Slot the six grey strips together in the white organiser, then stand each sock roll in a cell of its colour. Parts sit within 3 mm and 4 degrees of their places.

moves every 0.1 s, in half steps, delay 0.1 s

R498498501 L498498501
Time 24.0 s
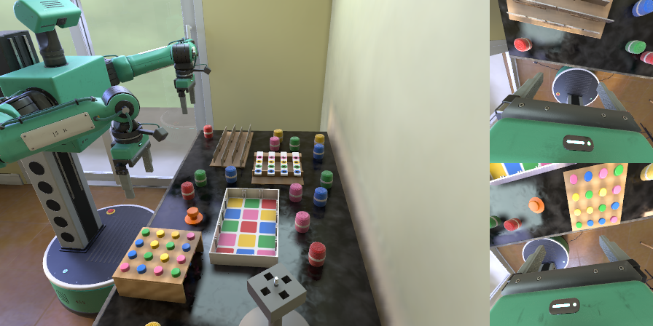C531 R425614419500600500489500401110e344573376 L434616559500600500488500401110e420574649

B502497499
B508489495
B515478490
B523468486
L500500493 B528461483
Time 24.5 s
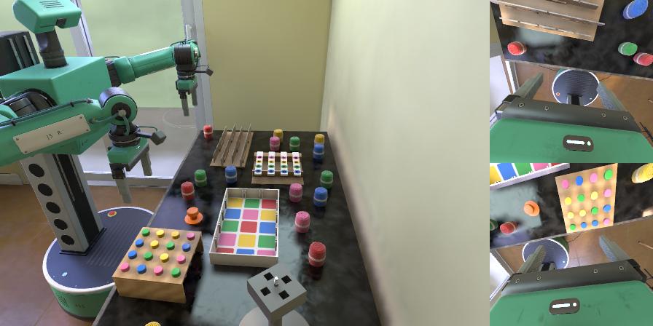C531 R426614410500600499487499401110e344573370 L439616550500600499486499401110e424574642

B532455481
B535450479
B535450478
B534451478
B531455480
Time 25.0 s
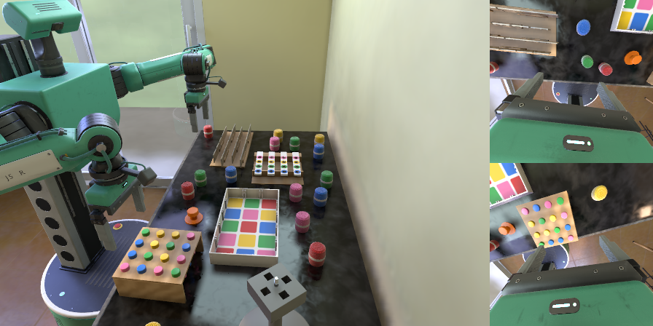C531 R431615372499600500479500402110e346573341 L454616511500600500479500402110e446574606

B527461483
B521470487
B514480491
B507491495
hold
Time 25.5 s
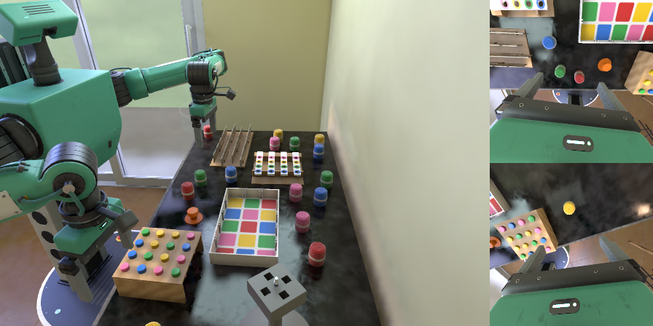C531 R432615348499600500474500403110e345573318 L462616485500600500474500404110e460574578

hold
hold
hold
hold
hold
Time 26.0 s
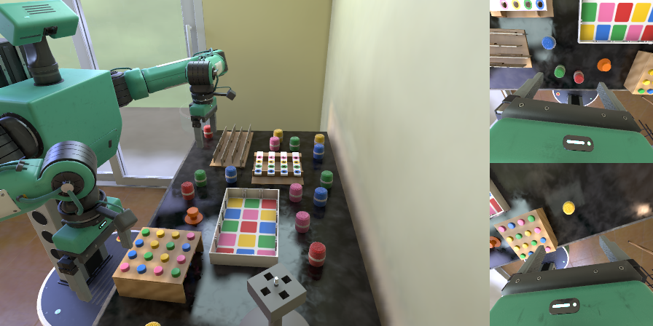C531 R432615348499600500474500403110e345573318 L462616485500600500473500404110e461574577

R498496504
hold
hold
L504508526500512500460
L511520553500526500460
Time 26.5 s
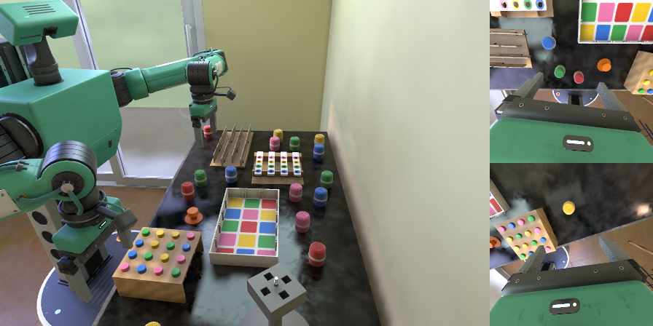C531 R432614348499600500474500403110e345573318 L462616486500600500472500404110e461574577

L519528578498534501460
L521534591498542501460
L524536594500546500460
L523536597500546500475e442522584
L524536598499546498500e437518577
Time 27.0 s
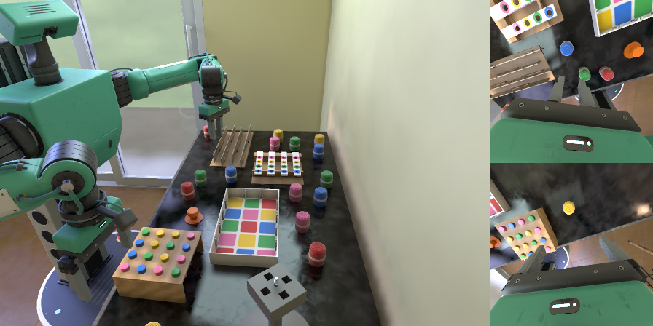C531 R432614348499600500474500403110e345573318 L468625509499600500439499421023e451582596

L524536598499548498500e436516571
L524538598502548499500
L526538597500546500500
L525536596500546500500
L524536598500548497500
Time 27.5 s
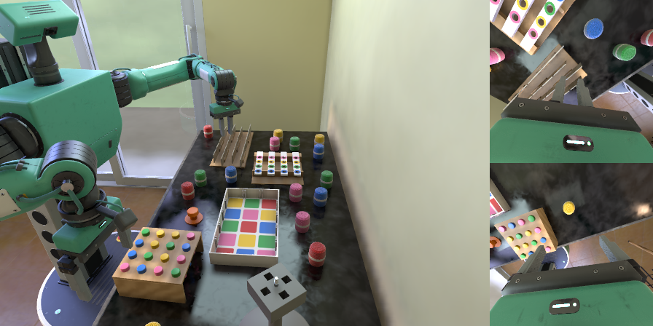C531 R432614348499600500474500403110e345573318 L474636536499600499411499454023e433587615

L524536598499548498500
L525536596500548500500
L525536593502546499500
L522536588502542499500
L516530567499534498500
